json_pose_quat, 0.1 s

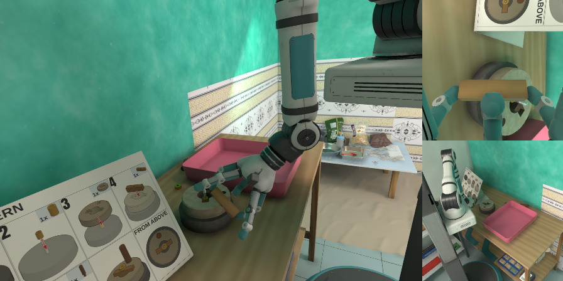R 304 430 125, 51 52 -68, 79 -59 15, 111, tips 0 -118 127, 110 -36 130, 31 40 148, 13 -17 94, -47 -17 149. Base. Camera -72 804 489, 69 -63 -34, -70 -71 -10
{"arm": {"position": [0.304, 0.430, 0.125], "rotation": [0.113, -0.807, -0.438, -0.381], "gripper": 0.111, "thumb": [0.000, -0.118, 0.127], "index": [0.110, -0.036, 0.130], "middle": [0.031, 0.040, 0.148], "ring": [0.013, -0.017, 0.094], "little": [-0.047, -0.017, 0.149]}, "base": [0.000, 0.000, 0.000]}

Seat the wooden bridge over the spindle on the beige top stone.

{"arm": {"position": [0.324, 0.422, 0.134], "rotation": [0.042, -0.721, -0.580, -0.375], "gripper": 0.097, "thumb": [0.000, -0.118, 0.128], "index": [0.112, -0.036, 0.129], "middle": [0.020, 0.031, 0.146], "little": [-0.034, -0.010, 0.146]}}
